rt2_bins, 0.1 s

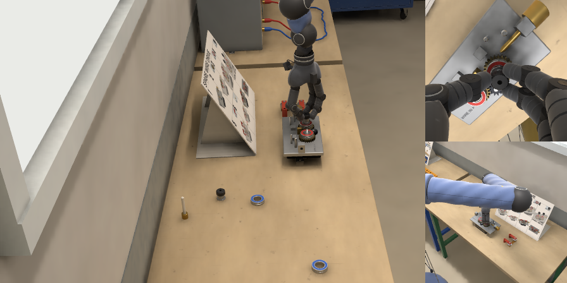R 566 -349 113, 0 0 -100, -84 -55 0, 13, tips 0 -17 176, 15 18 177, -15 19 178. Base. Camera 829 1416 1124, 2 -85 -52, -100 3 -8

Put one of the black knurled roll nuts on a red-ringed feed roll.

0 128 127 128 128 128 91 255 128 128 128 128 128 128 128 128 128 128 128 128
